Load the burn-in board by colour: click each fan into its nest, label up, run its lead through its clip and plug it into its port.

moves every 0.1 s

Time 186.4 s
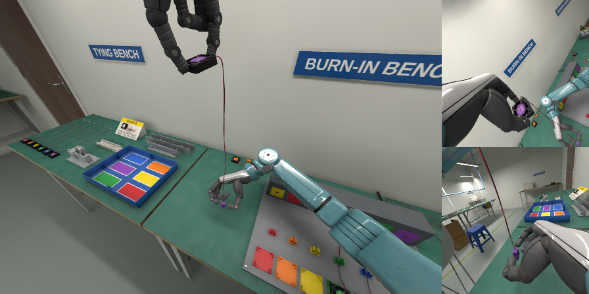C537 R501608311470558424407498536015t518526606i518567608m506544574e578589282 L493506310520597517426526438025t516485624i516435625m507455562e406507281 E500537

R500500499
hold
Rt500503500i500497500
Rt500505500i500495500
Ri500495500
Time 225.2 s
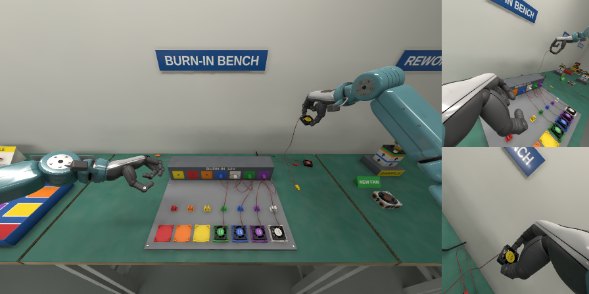C537 R584560379503595531474470592025t515515624i515565626m507545563e609556280 L453590323577558474468500405014t517474606i517433607m506457575e370546253 E500537

R497449517506498499500
R497447514507498499500 L500500500500499500500
R498446511507498499500
R499445508507498499500
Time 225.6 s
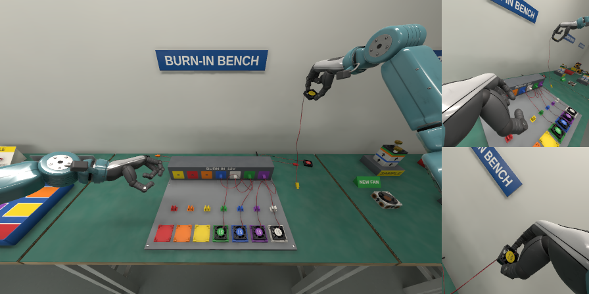C537 R583537385503592540470463588025t515515624i515565626m507545563e602544287 L453590323577558475469500405014t517474606i517433607m506457575e370546253 E500537

R499446505506498499500 L500501500499500499500
R499451502506498500500
R500458500505498500500 L500500500
R501470500504499500500
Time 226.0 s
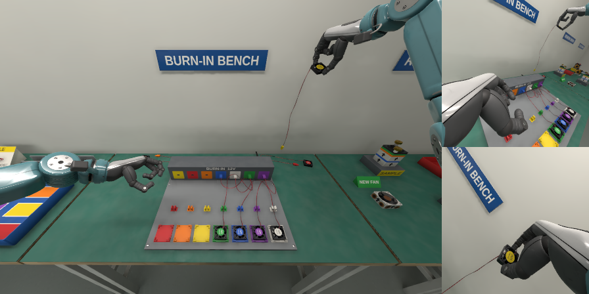C537 R583517386502588547468456584025t515515624i515565626m507545563e596532289 L453590323578557474469500405014t517474606i517433607m506457575e370546253 E500537

R500481500
R500492500501500500500
hold
hold
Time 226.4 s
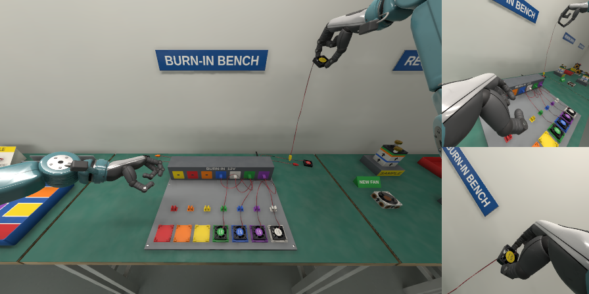C537 R583514386502588548467455583025t515515624i515565626m507545563e595528289 L453590323578557474469500405014t517474606i517433607m506457575e370546253 E500537

hold
hold
hold
hold
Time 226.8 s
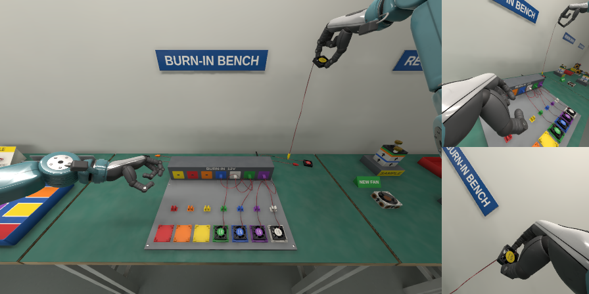C537 R583514386502588548468455583025t515515624i515565626m507545563e595528289 L453590323578557474469500405014t517474606i517433607m506457575e370546253 E500537

hold
hold
hold
hold
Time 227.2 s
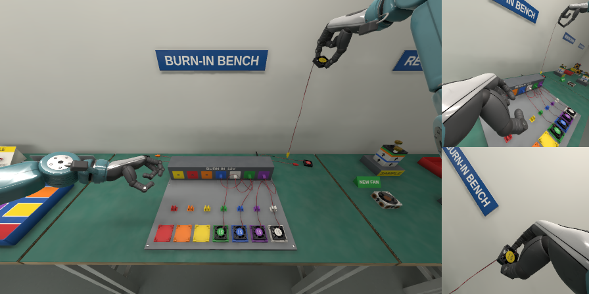C537 R583514386502588548468455583025t515515624i515565626m507545563e595528289 L453590323578557474469500405014t517474606i517433607m506457575e370546253 E500537

hold
hold
hold
hold
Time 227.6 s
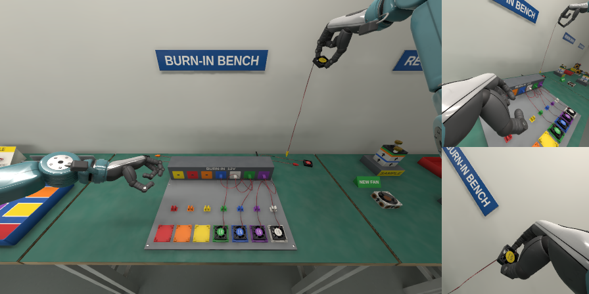C537 R583514386502588548468455583025t515515624i515565626m507545563e595528289 L453590323578557474469500405014t517474606i517433607m506457575e370546253 E500537

hold
hold
hold
hold
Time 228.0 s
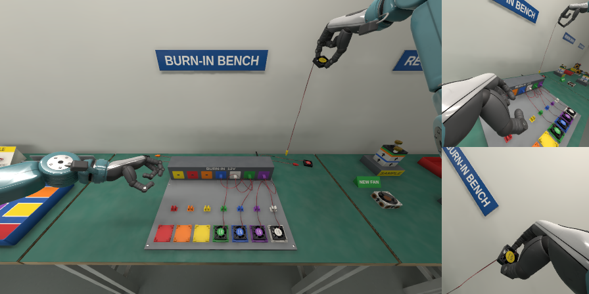C537 R583514386502588548468455583025t515515624i515565626m507545563e595528289 L453590323578557474469500405014t517474606i517433607m506457575e370546253 E500537

hold
hold
hold
hold
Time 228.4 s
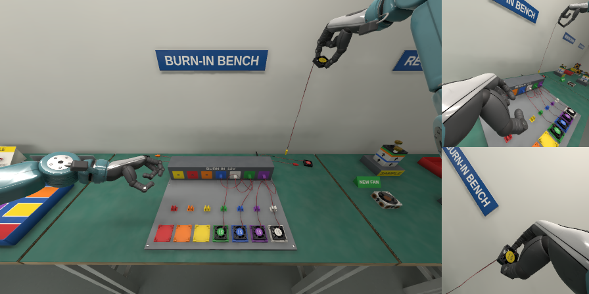C537 R583514386502588548468455583025t515515624i515565626m507545563e595528289 L453590323578557474469500405014t517474606i517433607m506457575e370546253 E500537

R498499499
R495499496500499500500 L501501500
R491499492499498500500 L501502500
R488499489499497500500 L502503500
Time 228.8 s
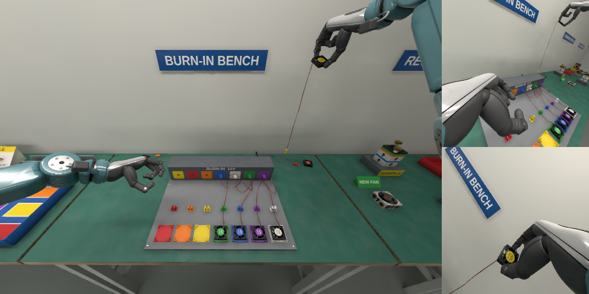C537 R580513384501588547466456583025t515515624i515565626m507545563e596529289 L453590323578557474469500405014t517474606i517433607m506457575e370547253 E500537

R484499487499497501500e507502498 L502503500
R481499484498497501500 L502504500e501498503
R480498482498496500500 L502504500
R477498481498495501500 L503504500
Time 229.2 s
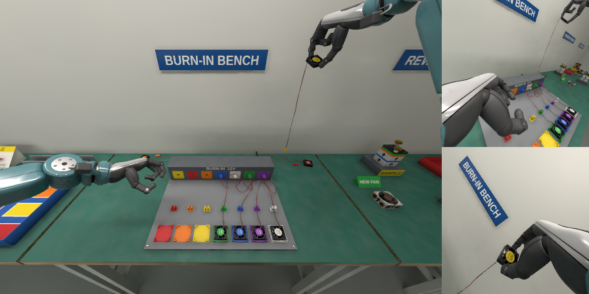C537 R572513377498589546462457582025t515515624i515565626m507545563e598531288 L454592323578557474469500405014t517474606i517433607m506457575e371546254 E500537

R474498478497495501500 L503505500
R471497475497495501500 L503505500
R466496472497494501500 L502504500
R463497469497493501500 L502504500
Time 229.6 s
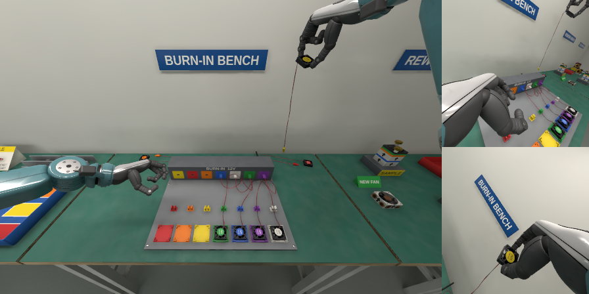C537 R558511365493591542456460580025t515515624i515565626m507545563e599532288 L455594322578557474469500405014t517474606i517433607m506457575e371547255 E500537

R461497467496492501500 L502504500
R460497467496492501500 L502504500e501505501
R460496467496493500500 L503504500e501505501
R460496467496493500500 L503505500e501505501
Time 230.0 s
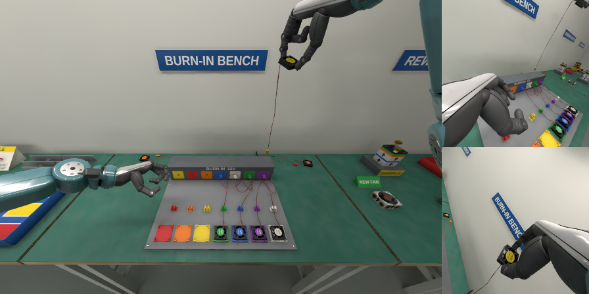C537 R541510351489593536448463577025t515515624i515565626m507545563e596532290 L457596323578557474469500405014t517474606i517433607m506457575e372548256 E500537

R460496467496493501500 L502504500e500503500
R460496467496492501500 L502504500e501501502
R461496467496492500500 L503504500
R461496467496493500500 L503504500
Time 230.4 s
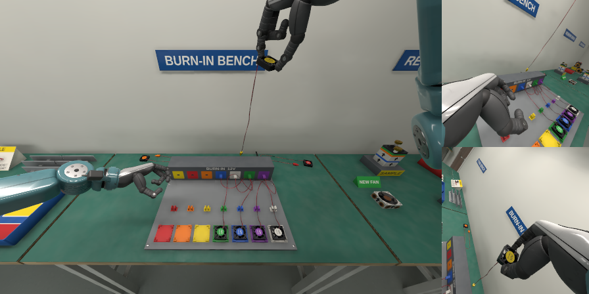C537 R524509337485594530440467573025t515515624i515565626m507545563e589529292 L458597323578557474469500405014t517474606i517433607m506457575e372549257 E500537

R461497467496493500500 L502505499
R461497468497493500500 L502504500
R464497470497494500500 L503504500
R468497473497494501500t502512499 L503504500
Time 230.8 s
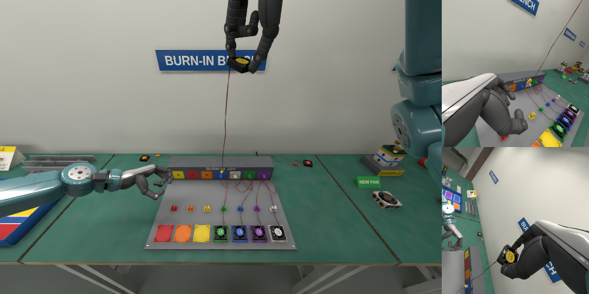C537 R508508323482595524433470568025t515515624i515565626m507545563e580525294 L459599323578557474469500405014t517474606i517433607m506457575e372550257 E500537

R472498477497495500500 L502504500
R476498481498496500500 L502504500e500506499
R478498483498496500500 L503504500
R480498483498496500500e491490498 L503504500
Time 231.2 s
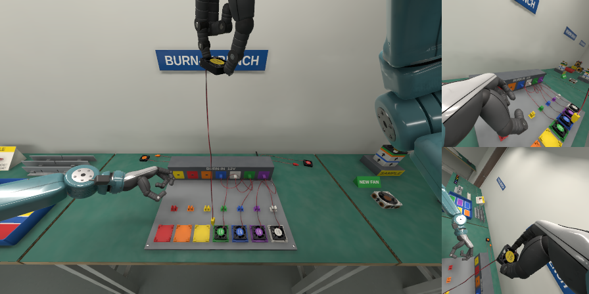C537 R497507315481596519429473565025t516515625i515565626m507545563e573522295 L460601323578557474469500405014t517474606i517433607m506457575e373552258 E500537

R483498485498497500500e499485495 L502503500
R486498488498497500500e503485494 L502503500
R490499492e501490496 L501503500
R493499495e501493497 L501502500
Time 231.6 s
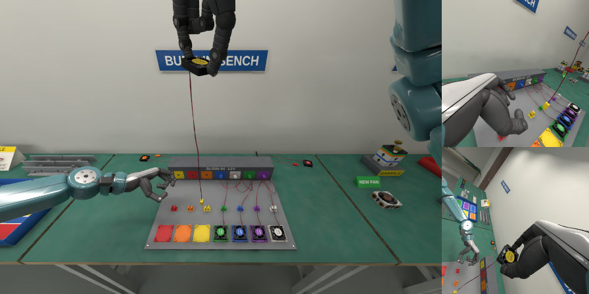C537 R492506310481597517427474563025t516515625i515565626m507545563e572516293 L460602323578557474469500405014t517474606i517433607m506457575e373553258 E500537

hold
hold
hold
hold
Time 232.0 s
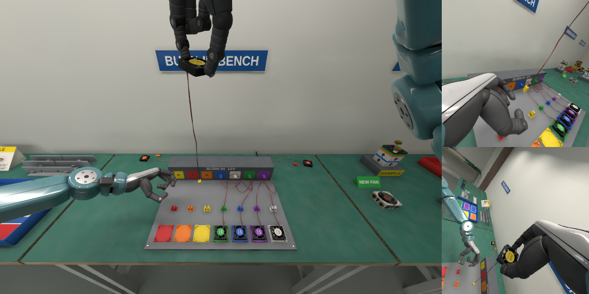C537 R491506309480597517426474563025t516515625i515565626m507545563e572515293 L461603323578557474469500405014t517474606i517433607m506457575e373553258 E500537

R500500500
hold
hold
hold
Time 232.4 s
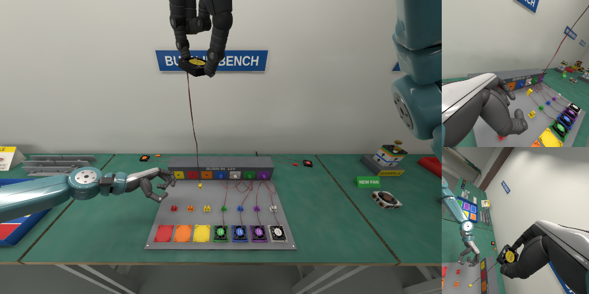C537 R491506309480597517427474563025t516515625i515565626m507545563e572515293 L461603323578557474469500405014t517474606i517433607m506457575e373553258 E500537

hold
Rt499512498
hold
hold
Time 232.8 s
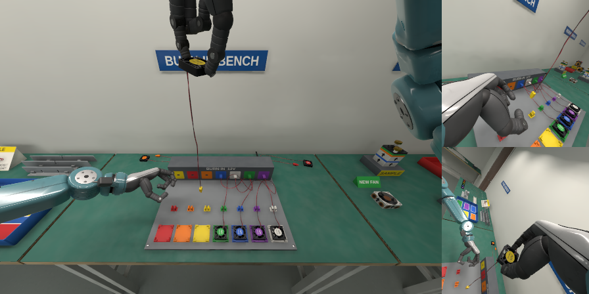C537 R491506309480597517427474563025t515515624i515565626m507545563e572515293 L461602323578557474469500405014t517474606i517433607m506457575e373553258 E500537

hold
hold
hold
hold
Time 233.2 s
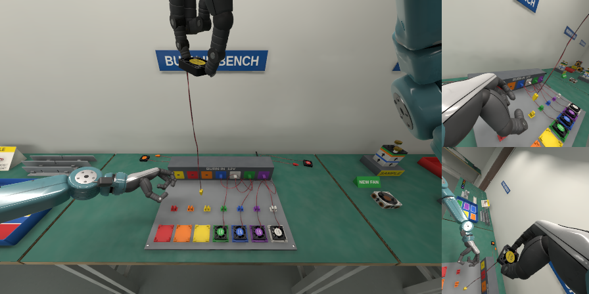C537 R491506309481597517427474563025t515515624i515565626m507545563e572515293 L461603323578557474469500405014t517474606i517433607m506457575e373553258 E500537

hold
hold
hold
Rt502512499
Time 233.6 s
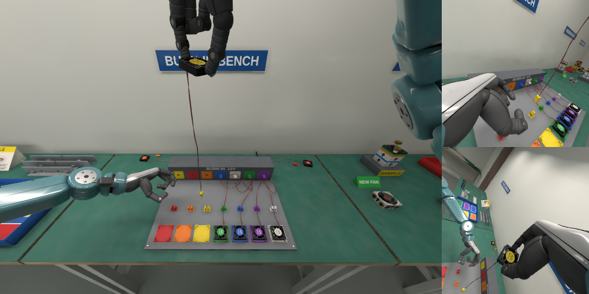C537 R491506309481597517427474563025t515515624i515565626m507545563e572515293 L461603323578557474469500405014t517474606i517433607m506457575e373553258 E500537

hold
hold
hold
hold
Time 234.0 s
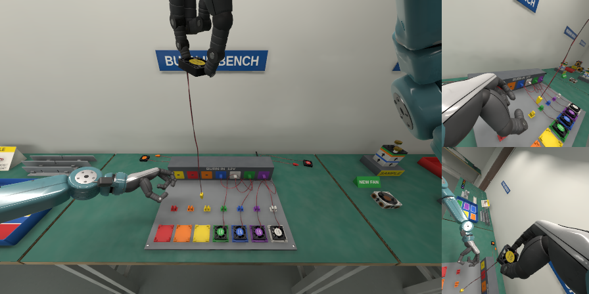C537 R491506309481597517427474563025t516515625i515565626m507545563e572515293 L461603323578557474469500405014t517474606i517433607m506457575e373553258 E500537

hold
hold
hold
hold
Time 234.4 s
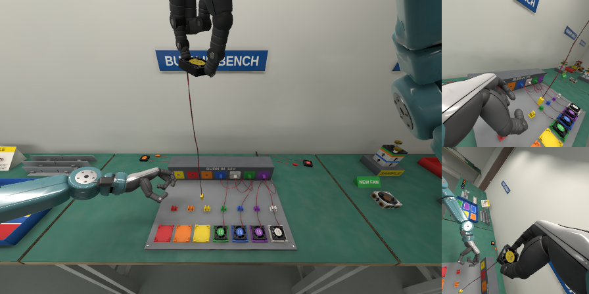C537 R491506309481597517427474563025t516515625i515565626m507545563e572515293 L461603323578557474469500405014t517474606i517433607m506457575e373553258 E500537

hold
hold
hold
hold
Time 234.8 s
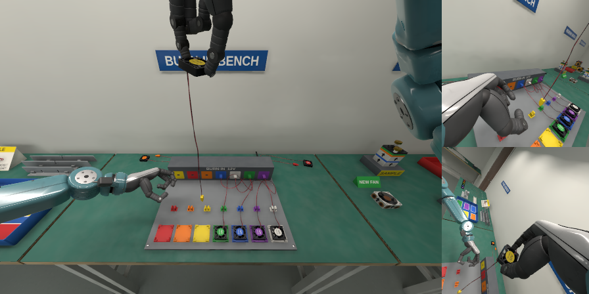C537 R491506309481597517427474563025t516515625i515565626m507545563e572515293 L461603323578557474469500405014t517474606i517433607m506457575e373553258 E500537

hold
hold
hold
hold
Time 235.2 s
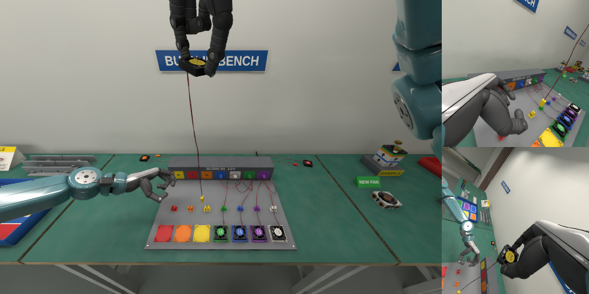C537 R491506309481597517427474563025t516515625i515565626m507545563e572515293 L461603323578557474469500405014t517474606i517433607m506457575e373553258 E500537

hold
hold
hold
hold
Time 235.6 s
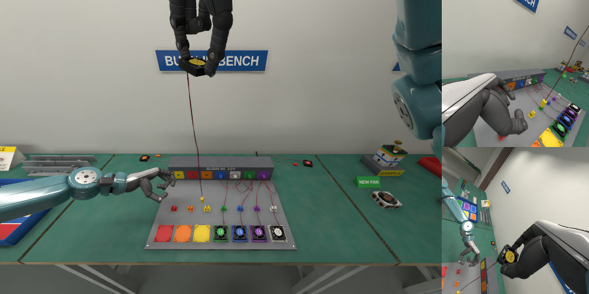C537 R491506309481597517427474563025t516515625i515565626m507545563e572515293 L461603323578557474469500405014t517474606i517433607m506457575e373553258 E500537

Rt500512499
hold
hold
hold
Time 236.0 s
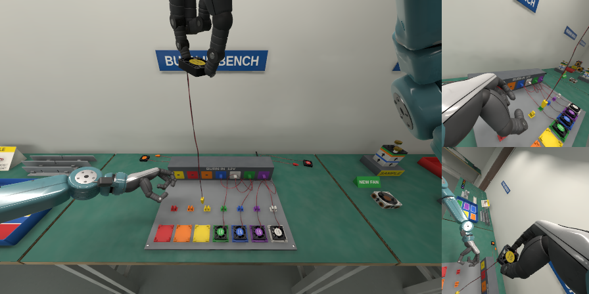C537 R491506309481597517427474563025t515515625i515565626m507545563e572515293 L461603323578557474469500405014t517474606i517433607m506457575e373553258 E500537

hold
hold
hold
hold
hold
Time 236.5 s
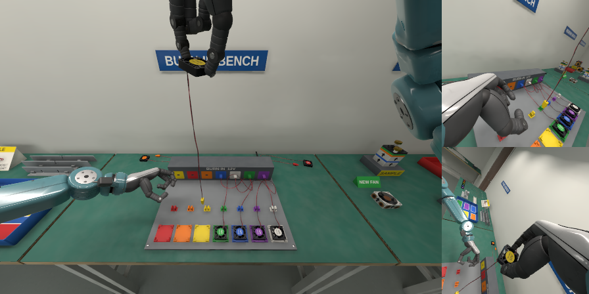C537 R491506309481597517427474563025t515515625i515565626m507545563e572515293 L461603323578557474469500405014t517474606i517433607m506457575e373553258 E500537

hold
R500500500500502500500
R500500500500504500500
R500500500500505500500
R500500499500506500500
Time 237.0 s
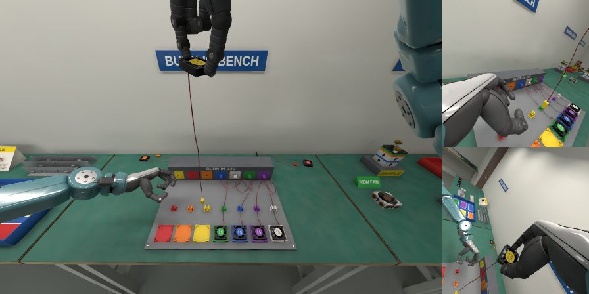C537 R491506310481597518430474566025t515515625i515565626m507545563e572514292 L461602323578557474469500405014t517474606i517433607m506457575e373553258 E500537

R499500499500507500500
R499500500500507500500
R500500500500506500500
R500500500500504500500e503495497
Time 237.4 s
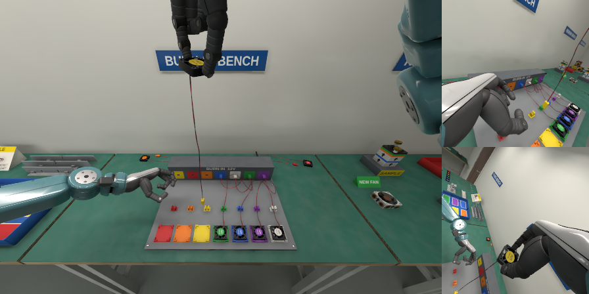C537 R491506309483597519436474573025t515515625i515565626m507545563e571512292 L461603323578557474469500405014t517474606i517433607m506457575e373553258 E500537

R500500500500503500500e503493496
hold
hold
hold
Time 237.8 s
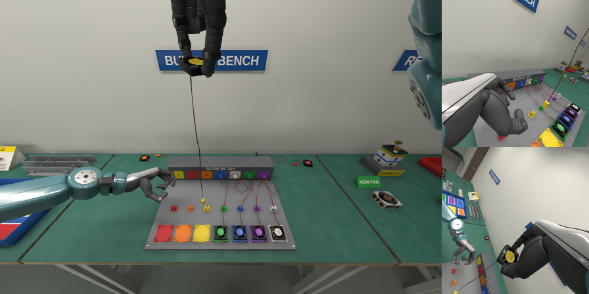C537 R491506309484597520438474575025t515515625i515565626m507545563e572510291 L461602322578557474469500405014t517474606i517433607m506457575e373553258 E500537

hold
hold
hold
hold
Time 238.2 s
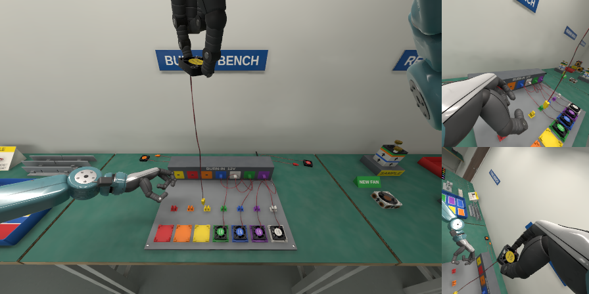C537 R491506309484597520438474574025t515515625i515565626m507545563e572510291 L461602322578557474469500405014t517474606i517433607m506457575e373553258 E500537

hold
hold
L504501499500499500500
L509503498500498500500
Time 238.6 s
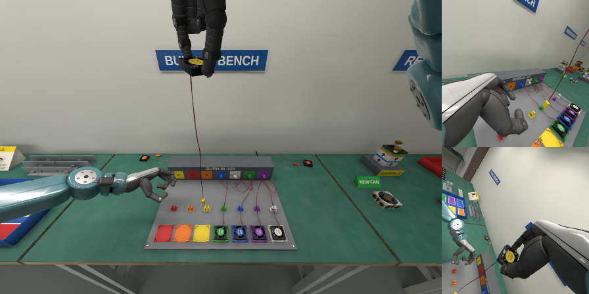C537 R491506309484597520438474574025t515515625i515565626m507545563e572510291 L461602322578557475470500405014t517474606i517433607m506457575e373553259 E500537

L516506497500496499500
L522508496500495499500
L527509494501494499500
L529509494501493499500
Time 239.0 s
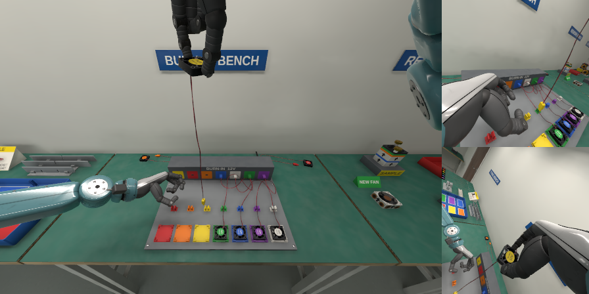C537 R491506309484597520438474574025t515515625i515565626m507545563e572510291 L470606321580556481476500403014t517474606i517433607m506457575e376552263 E500537

L528508494500494498500
L525507495500495499500
L518507496500496499500
L512505497500497500500
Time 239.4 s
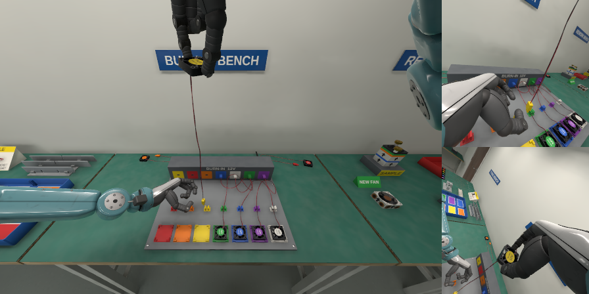C537 R491506309484597520438474574025t515515625i515565626m507545563e572510291 L480608319583555487484501401014t517474606i517433607m506457575e382548272 E500537

L506503498500498500500
L502500500
hold
hold
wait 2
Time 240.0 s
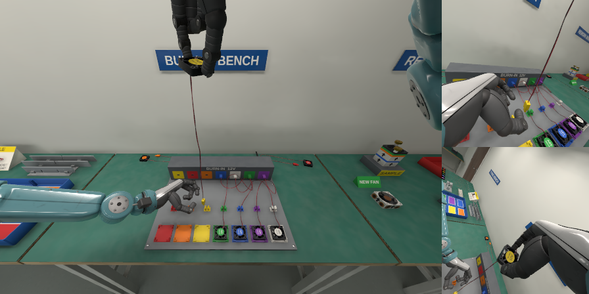C537 R491506309484597520438474574025t515515625i515565626m507545563e572510291 L482609319583555489486501401014t517474606i517433607m506457575e383547274 E500537

L504500499500502500500
L508500498501504500500
L513500497501504501500
L516499497501504501500
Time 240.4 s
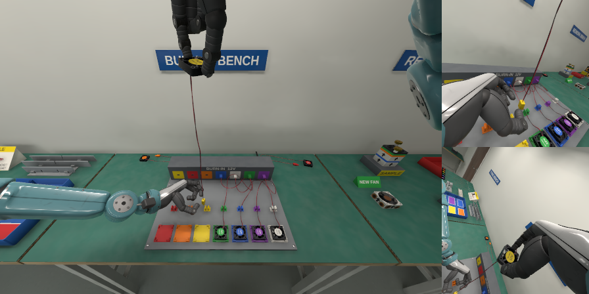C537 R491506309484597520438474574025t515515625i515565626m507545563e572510291 L486609317582555485481502402014t517474606i517433607m506457575e385547276 E500537

L514499497
L508500498
L503500499
hold
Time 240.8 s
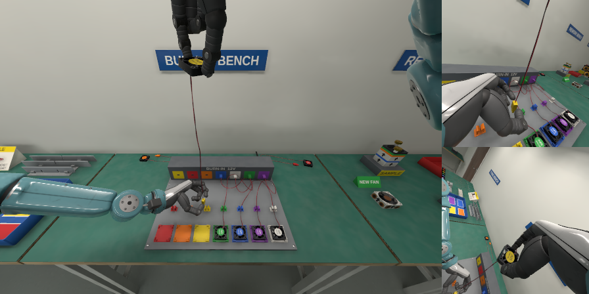C537 R491506309484597520438474574025t515515625i515565626m507545563e572510291 L489609317582556484479502402014t517474606i517433607m506457575e388546279 E500537

hold
Lt500497500i500502500
L500500500t500495500i500505500
hold
Li500505500
Lt500498500i500505500
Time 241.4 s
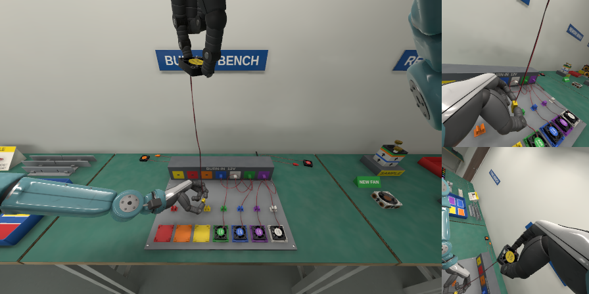C537 R491506309484597520438474574025t515515625i515565626m507545563e572510291 L489609317582556484479502402007t517469607i518437608m506457575e388546279 E500537

Li500505500
Lt501498500i501505500
Lt501497500i501505500
Lt500499500i500501500
